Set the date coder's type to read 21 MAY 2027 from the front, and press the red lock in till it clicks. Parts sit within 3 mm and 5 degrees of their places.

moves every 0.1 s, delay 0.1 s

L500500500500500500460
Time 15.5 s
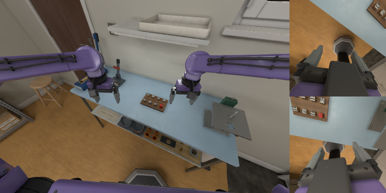C547 R547597332500600500600500494094e595518268 L453593331500600500600500494094e393527274

R500500493 L500506500500496500460
R499500482500499500500 L500516500500489500461
R498500467500497500500 L500527499500483500500
R497499453500496500500e518497472 L500534499500478500500
R497500444500495500500e529506472 L500537499500476500500
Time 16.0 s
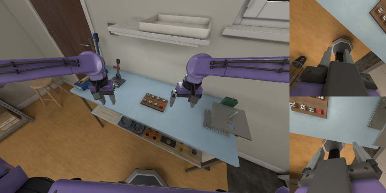C547 R547597326500600500600500496094e596518265 L453598331500600500600500506040e394527274

R497500440500495500500e538517475 L500538500500475500500
R497500445499495500500e539523482 L500538500500475500500
R498500454499496500500e533524487 L500539500501474500500
R499500468e523518492 L500539500501474500500
Re513511496 L500539500501475500500e508503513
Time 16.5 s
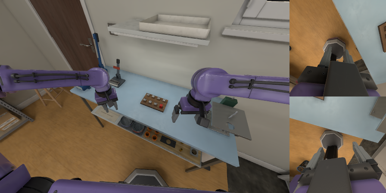C547 R545597305500600500600500502094e609523255 L453613331500600500592500539040e396528278

L499537500500476500500
L499534500500478500500
R500500499 L500526500500483500500
hold
L500507499
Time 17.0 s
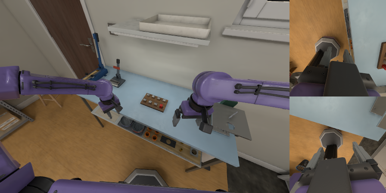C547 R545598302500600500600500502094e612525254 L453626331499600500577501563040e400529283

hold
hold
L500500500
hold
B505500500
B518500500
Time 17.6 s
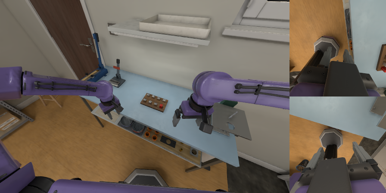C547 R545597302500600500600500502094e612525254 L453628331499600500575501566040e401529283

B534500500
B547500500
B552500500
B550500500
B541500500
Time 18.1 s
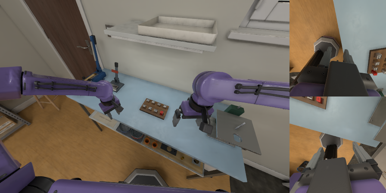C547 R545598302500600500600500502094e612525254 L453628331499600500575501566040e401528283

B526500500
B509500498
B500500489
B499500475
L501499499 B500500459
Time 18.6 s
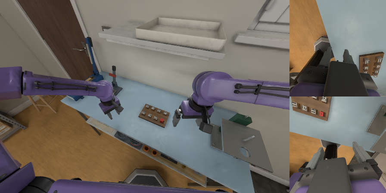C547 R545597302500600499600500502094e612525254 L453628331500600500575501566040e401528283

L502501503 B500500446
R502501502 B500500436
B500500429
L501499498 B500500426
L501499499 B500500425
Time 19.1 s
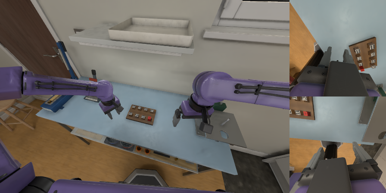C547 R546598302500600499600500502094e613525251 L454628331500600500575501566040e403528286

R500500500 B500500428
B500500434
B500500443
B500500455
L499500499 B500500468
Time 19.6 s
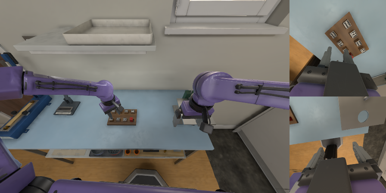C547 R546598302500600500600500502094e612526254 L454628331499600500575501566040e401528283

B500500484
R498500501 L497501500
hold
hold
hold
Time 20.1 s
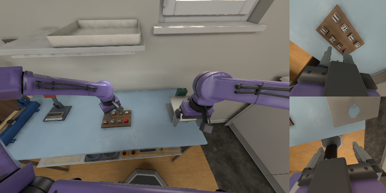C547 R545597302500600500600500502094e612525254 L453628331499600500575501566040e401528283

hold
L500500501500499500500
L497501505500492500500
L495503510500485500500
L493504514500479500500
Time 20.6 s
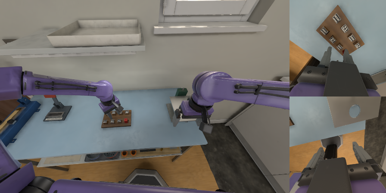C547 R545597302500600500600500502094e612525255 L453628332499600500574500568040e401528284

L493504517500476500500e508499506
L492505517500475500500
L492504517500475500500
L492505517501475500500
L492505516501475500500
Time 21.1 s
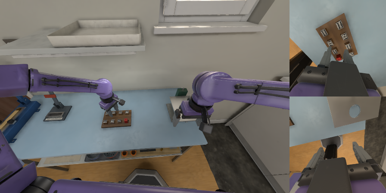C547 R545598302500600500600500502094e612525254 L450630338500600499550501587040e405528286

L492505517501475500500e508501506
L492506516500475500500
L493509515500475500500
L494512512500476500500
L496515509501477500500
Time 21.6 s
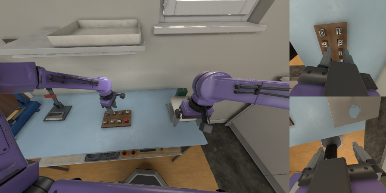C547 R545597302500600500600500502094e612525254 L447632344500600500521500598040e408528288

L498515506501480500500
L499512503
L499507501500493500500
hold
hold
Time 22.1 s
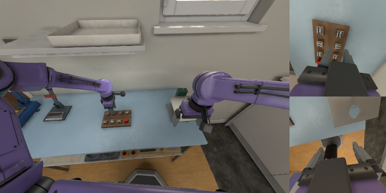C547 R545597302500600500600500502094e612525254 L446637346500600500494500600040e413528291

hold
L499508500e497505503
L499516499
L498522499
L499523499
